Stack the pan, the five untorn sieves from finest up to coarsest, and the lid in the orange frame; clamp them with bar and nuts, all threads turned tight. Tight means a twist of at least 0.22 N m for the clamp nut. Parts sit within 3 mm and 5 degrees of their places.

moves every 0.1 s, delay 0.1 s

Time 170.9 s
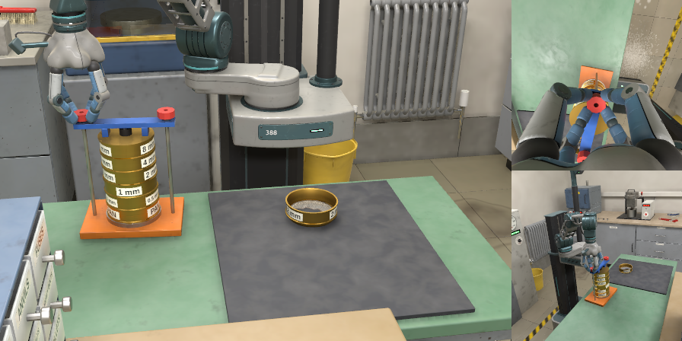C526 R414610549500600500553500585027t500477657i523500657m500523657r476500657e450554607

R500500500500495500500t500499500i501500500m500501500r499500500
R500500500500489500500t500497500i503500500m500503500r497500500
R500500500500481500500i503500500
R500500500500466500500t500498500
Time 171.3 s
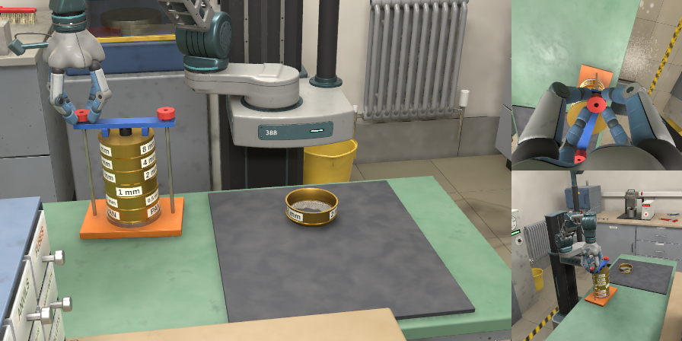C526 R414610549500600500539500592033t500474657i525500657m500526657r473500657e449554608

R500500500500452500500r499500500
R500500500500444500500i502500500m500501500r499500500
R500499501500442500500t500499500i502500500m500502500r499500500
R499498501500442500500i502500500m500502500r498500500
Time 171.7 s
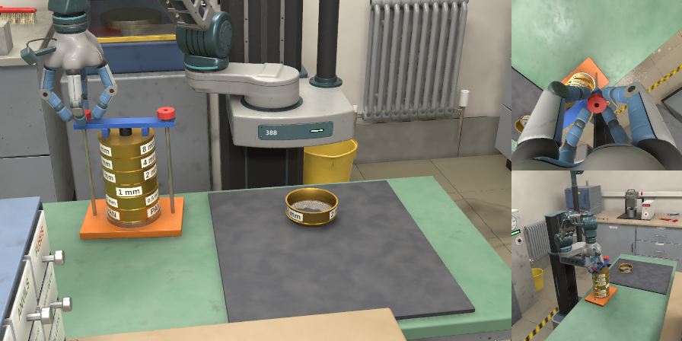C526 R414610549500600501475499597035t500473657i527500657m500527657r472500657e449553610

R499498499499443499500t500499500e495493505
R500499499500443499500i501500500m500501500e497494503
R500499500500443500500
R500500500500442500500
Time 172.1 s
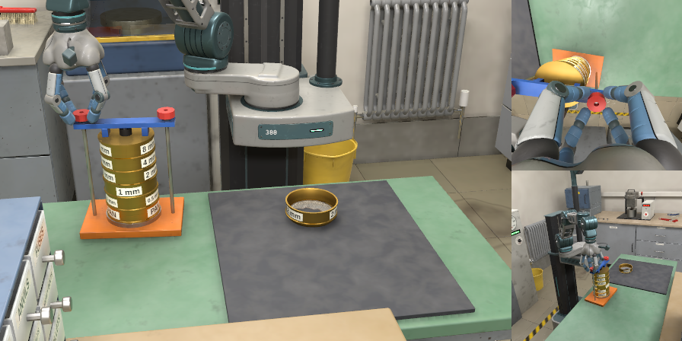C526 R414610549500600500412500547038t500472657i529500658m500528657r471500657e447550613

R500499500500442500500t500499500
R499500500500443500500
R500500500500443500500
R500500500500443500500e496508501
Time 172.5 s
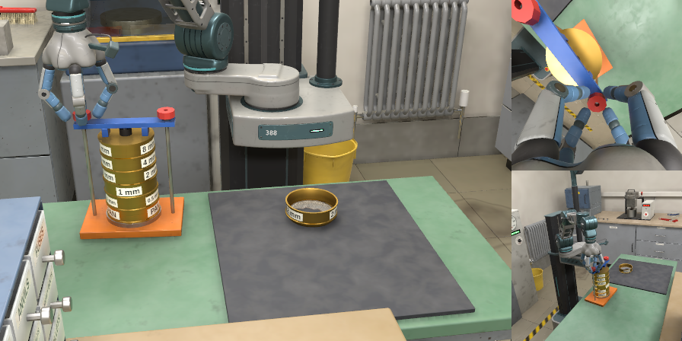C526 R414610549500600500406500466039t500471657i529500658m500529657r471500657e447549613

R500500500500442500500
R500500500500442500500
R500500500500442500500
R500501501500443500500
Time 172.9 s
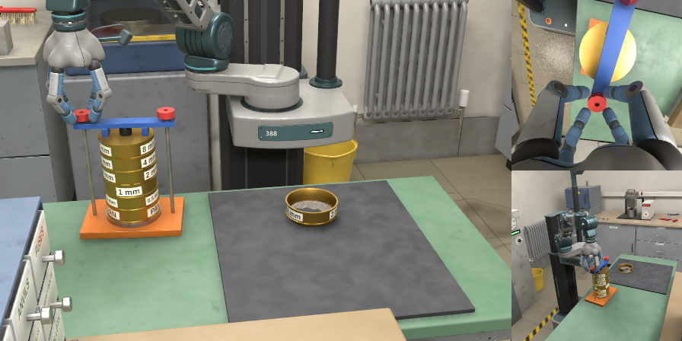C526 R414609549500600500462500407039t500471657i529500658m500529657r471500657e445553613

R501501500500443500500
R501500500500443500500
R500500500500443500500
R500501500501443500500
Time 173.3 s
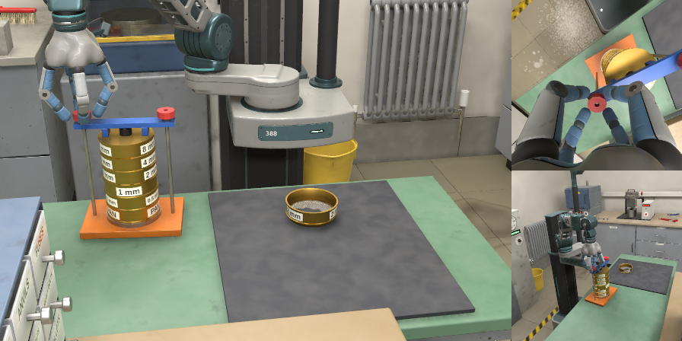C526 R414610549500600500552500415039t500471657i529500658m500529657r471500657e441554612

R500501500501443500500
R501500500500443500500
R500500500500443500500
R500500500500443500500
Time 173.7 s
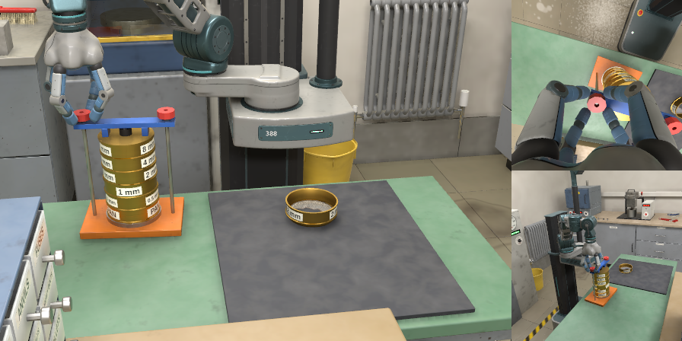C526 R414610549499600500598500481039t500471657i529500658m500529657r471500657e438554609

R500500500501443500500
R501500500501443500500e499498497
R500500500500446500500
R500500501500465500500
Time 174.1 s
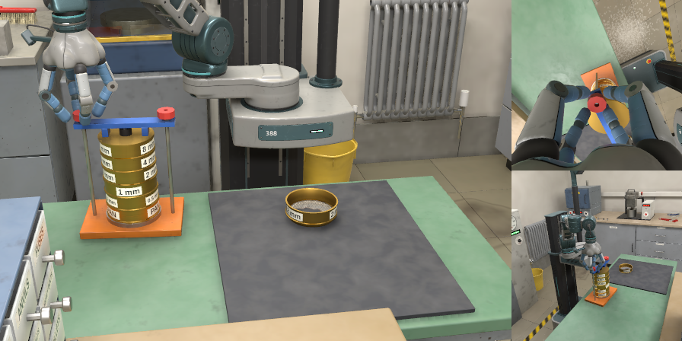C526 R414610549500600500581500558039t500471657i529500658m500529657r471500657e437554606

hold
hold
hold
hold
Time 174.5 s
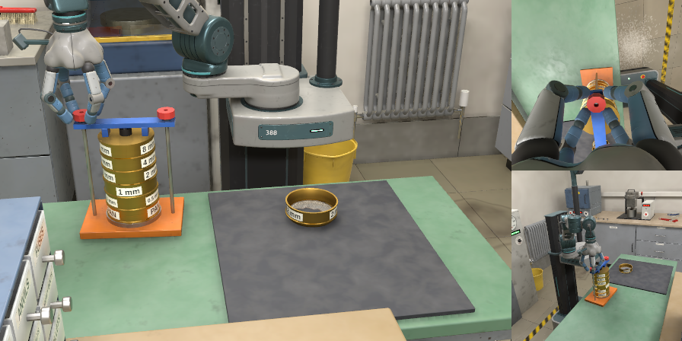C526 R414610549500600500574500567039t500471657i529500658m500529657r471500657e437554606

hold
hold
R500500500
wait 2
R500500500500501500500t500504500i495500500m500496500r505500500
R500500500500504500500
R500500500500509500500t500504500i495500500r505500500
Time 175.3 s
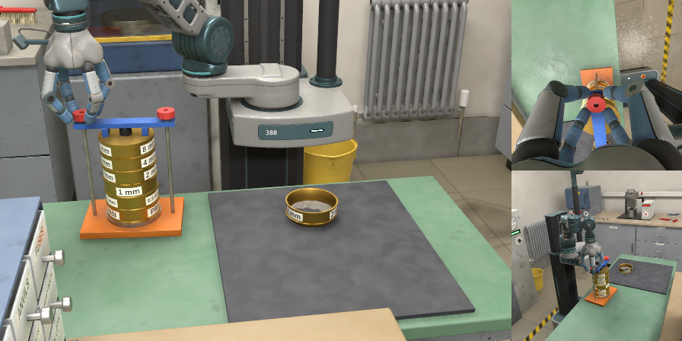C526 R414610549500600500574500567037t500471657i528500658m500528657r472500657e437554606

R500500500500514500500t500504500i495500500m500496500r505500500
R500500500500522500500t500502500i495500500m500501500r499500500
R500500500500531500500t500502499i495500498m500496499r505500498
R500500500500541500500t500508496i486500493m500486494r515500493
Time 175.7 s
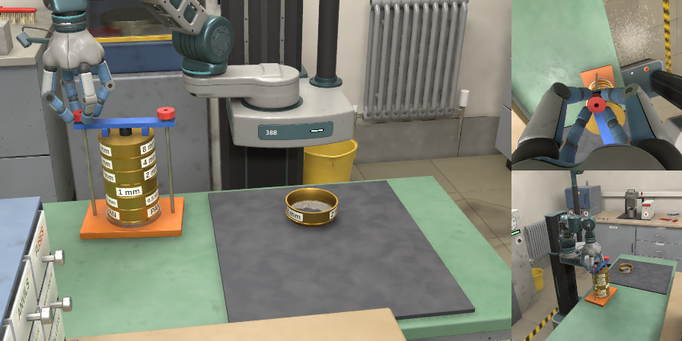C526 R414610549500600500589500545032t500475658i523500658m500526658r474500658e438554607

R501500500500550500500t500514493i478500487m500476488r525500487
R501500499499554500500t500515493i476500486m500475487r527500486
R500500499499555500500r526500486
R500499499500555500500e510500509
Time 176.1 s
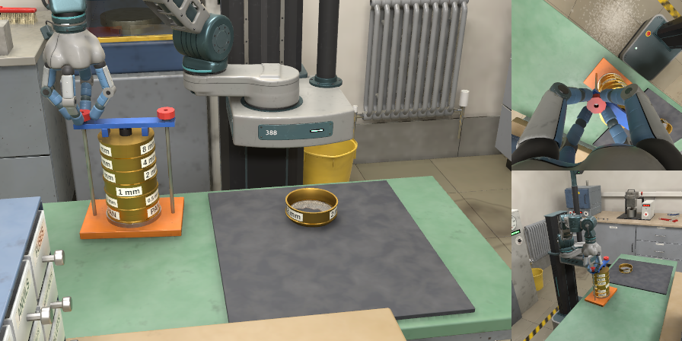C526 R414610549500600500597500476028t500477656i521500657m500524657r476500657e439554610

R500499499500555500500
R500499499500555500500
R500499499500555500500
R500499499500555501500
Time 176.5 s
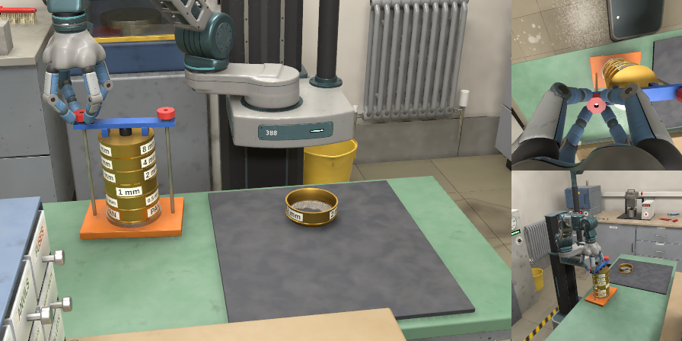C526 R414610549501600500550500414028t500477656i522500657m500524657r476500657e443553613

R499499500500556501500
R499499500500556500500
R498499500500555500500e504498499
R498499500500555500500e501501499
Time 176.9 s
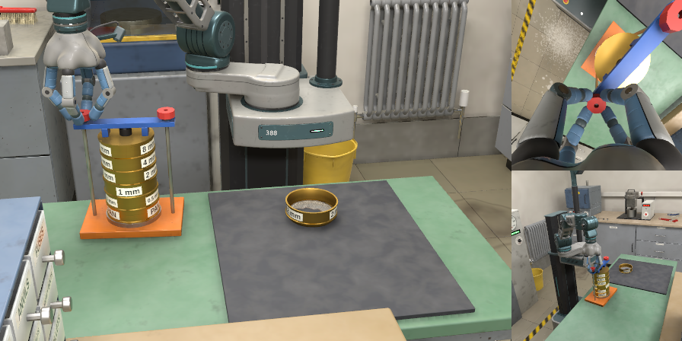C526 R415610549500600500473500404028t500477656i521500657m500524657r476500657e446553613

R499499501500555500500
R499499501500555500500
R499499501500554500500
R499499501500545500500
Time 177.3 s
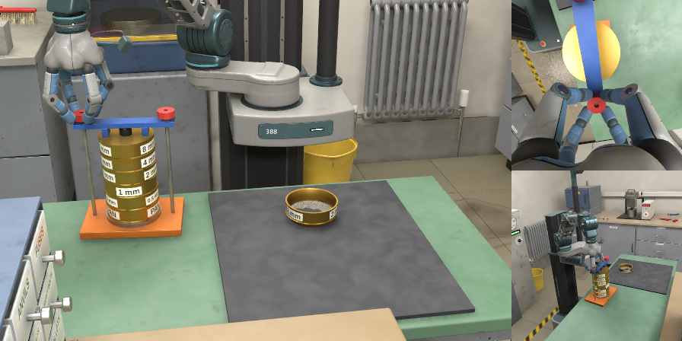C526 R415610548500600500412500452028t500477656i522500657m500524657r476500657e448554611

R499499501500535500500e499490503
R499499501500530500500e497485508
R499499502499530500500
R499499502500530500500m499476486
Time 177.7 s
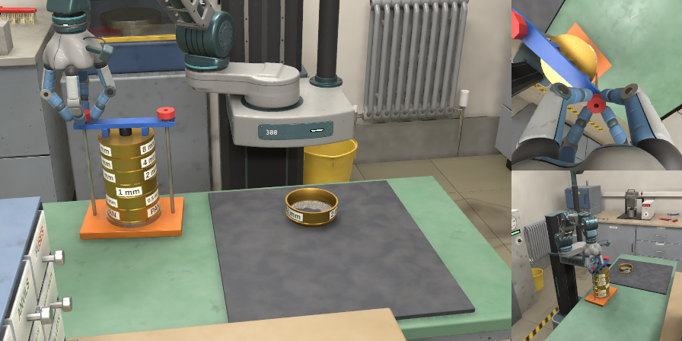C526 R414610548500600500400500497028t500477656i521500657m500524657r476500657e447551612

R499499502500529500500m499476486
R500499502500529500500i477501487m499476486r525501486
R500499502500529500500i477501487m499476487
R500499502500529500500
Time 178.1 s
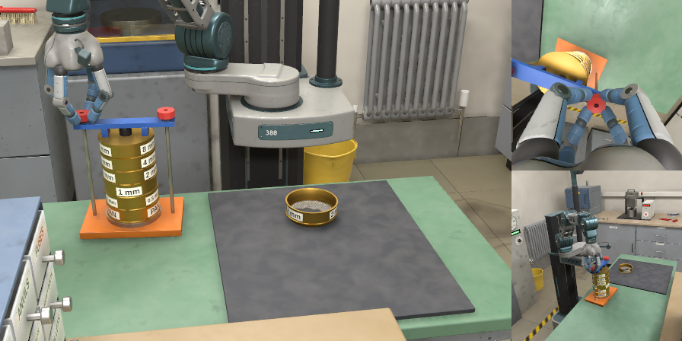C526 R414610548500600500410500543028t500477656i522500657m500523657r476500657e447551612

R500499502500529500500
R500499502500530500500i477501487m499476487r526501486
R501499501500530500500i477501487m499476487
R501499501500529500500i477501487m499476487r526501486
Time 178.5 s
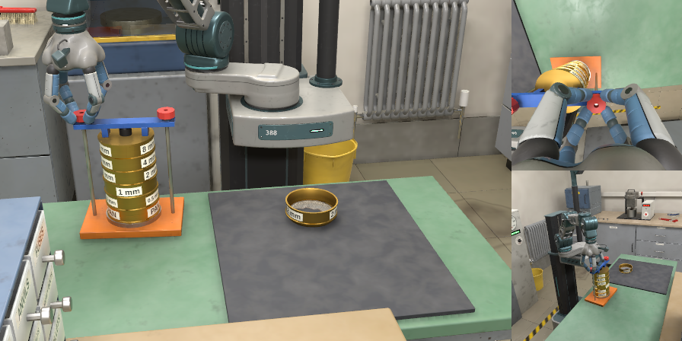C526 R414610548500600500432500573028t500477656i521500657m500523657r476500657e448553612

R501499501500529500500m499476487r525501487
R501499501500529500500m498476487e497492505
R501499501500530500500m498476487
R501499501499530500500i477501488m498476487e498492505
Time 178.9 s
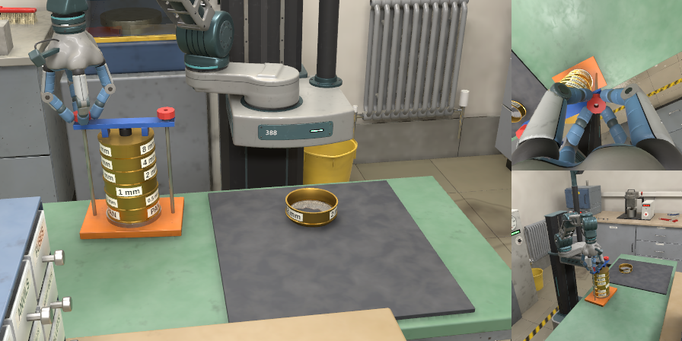C526 R414610548500600501468499595027t500477656i521500657m500523657r476500657e448553611

R501499501500530500500i477501487m498476487r526501486e499502502
R501499501500530500500i477501488m498476487e501509498
R501499500500530500500i477501487m498476486r526501486
R501499500500530500500i477501487m498476486r525501486e505504492
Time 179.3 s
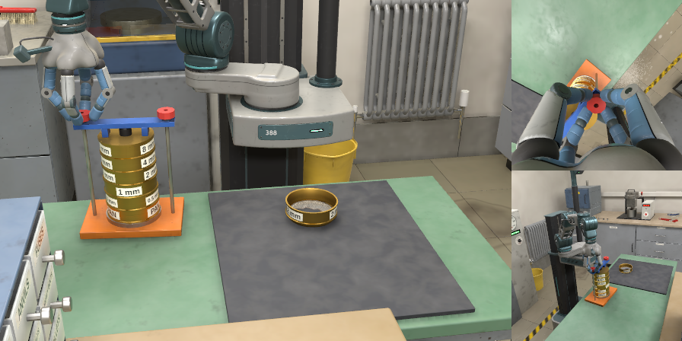C526 R414610549500600500516500599027t500477656i521500657m500523657r476500657e448554612

R501499500500528500500i477501488m498476487r526501486
R501499500500522500500i477501488m498476487r526501486e505498490
R501499500500515501500i477501488m498475487r526501486
R501499500500511501500i477501487m498476486r526501486
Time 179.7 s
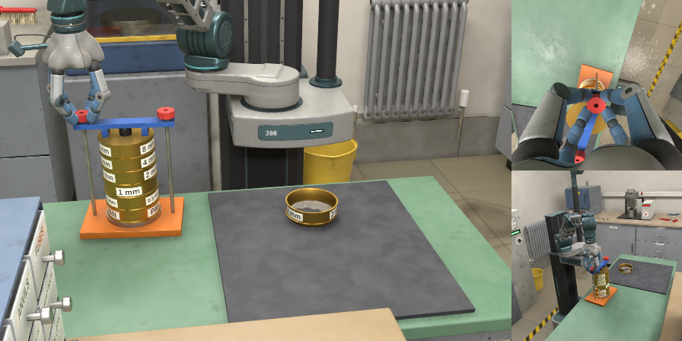C526 R414610549501600500549500587028t500477656i521500657m500524657r476500657e449555608

R501499500500510501500i477501487m498475486r526501486
R501499500500510500500i477501487m498476486r526501486e502498493
R501499500500510500500i477501488m498476487r526501487
Ri477501488m498476487r526501486
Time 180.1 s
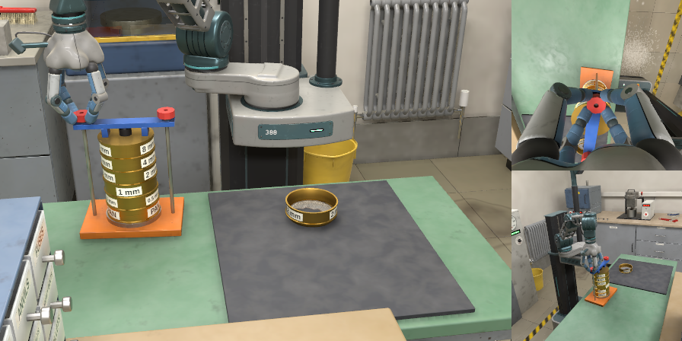C526 R414610549500600499561500580028t500477656i521500657m500524657r476500657e450555606

Ri477501488m498475487r526501486
R501499500501501500500i477501488m498476487r526501486
Ri477501488m497476487r526501486
Ri477501488m497476487r526501486
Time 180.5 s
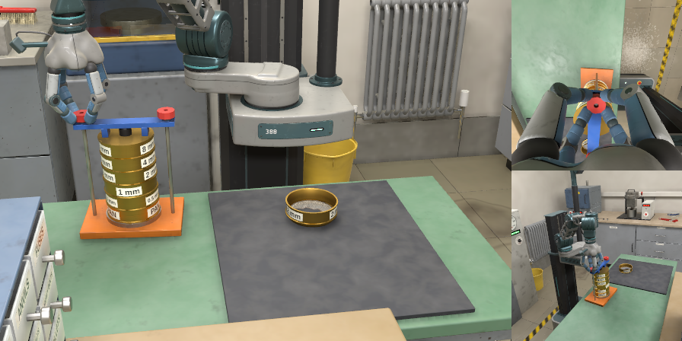C526 R414610549500600500563500577028t500477656i521500657m500524657r476500657e450554606

R501499500i477501488m497475487r526501486
R501499500500500500500t500507497i488501494m499487494r514501494
R501499500500498500500t500501500i500500499m500501500r501500500
R501499500500493500500t500498500i502500500m500502500r498500500
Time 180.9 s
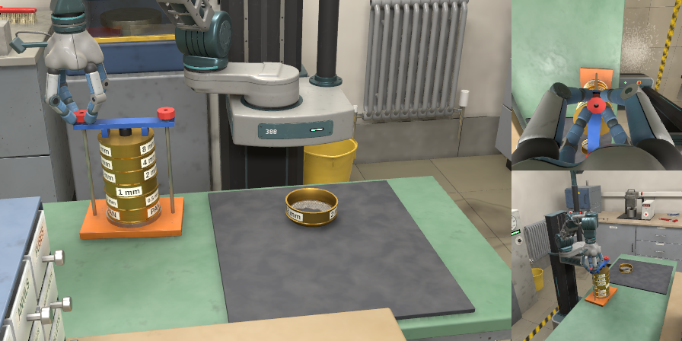C526 R414610549500600500563500578028t500477656i522500657m500524657r476500657e450554606

R501499500500487500500t500497500i503500500m500503500r496500500
R501500500500474500500
R500500500500458500500
R499500500500447500500
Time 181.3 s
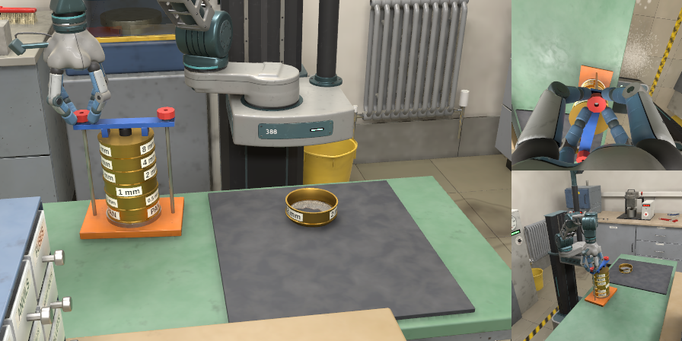C526 R414610549500600500546500589034t500473657i526500657m500527657r473500658e450554607

R499499500499443500500
R500499501499442500500i502500500
R499498501500442500500t500499500i503500500m500501500r499500500
R499498500500442500500
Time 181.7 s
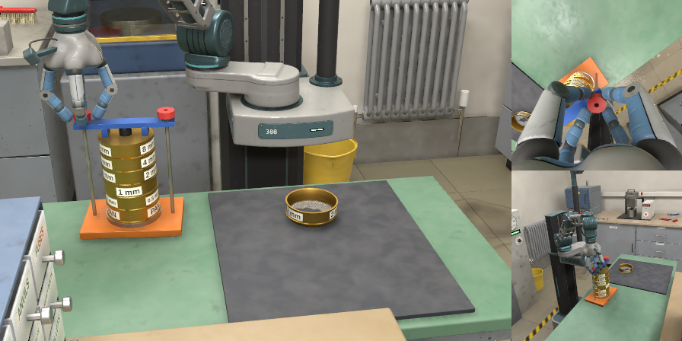C526 R414610549500600500468500595035t500473657i526500657m500527657r472500658e449553611

R499499499500442499500t500499500
R500499501500443499500
R500498500500443500500t500499501e501492500
R500500499500455500500
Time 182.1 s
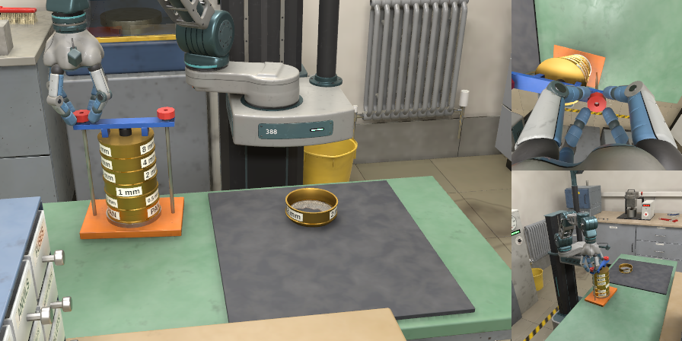C526 R414610549500600500405500530037t500472657i529500657m500528657r471500658e447551613

R501500499500477500500m500501500
R499500501500494500500
hold
R501500499
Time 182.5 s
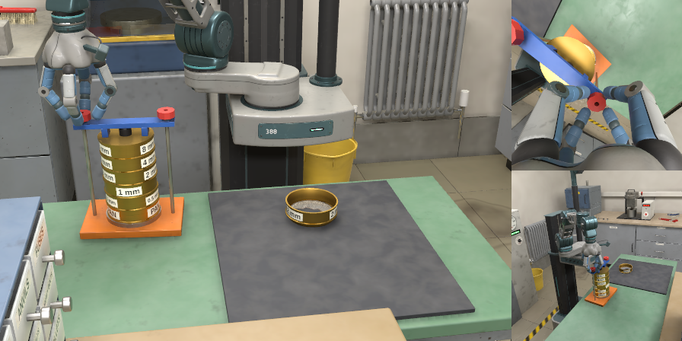C526 R414610549500600500400500499039t500471658i529500657m500529657r471500658e447549613

hold
Rt500506500i495500500m500496500r505500500
R501500500500502500500
R501500500500504500500t500506500i495500500r505500500
